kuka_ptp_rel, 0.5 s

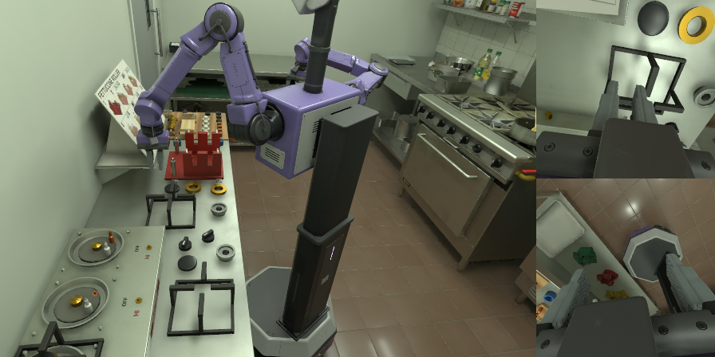R joints 154 84 42 124 60 125 -125, 386 -350 247, 0 0 -100, -87 -50 0, 94. L joints 163 1 -37 131 25 -42 -73, 325 432 161, -1 1 -100, -59 -81 0, 19. Torso joints 796. Base. Camera -583 872 771, 56 -62 -55, -70 -71 9

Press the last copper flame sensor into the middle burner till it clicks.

R: PTP_REL {A1 -0.04, A2 -0.02, A3 -0.01, A4 0.02, A5 0.03, A6 -0.08, A7 0.07}
L: PTP_REL {A1 0.05, A2 -4.66, A3 16.42, A4 -0.60, A5 -0.03, A6 -0.63, A7 -2.56}
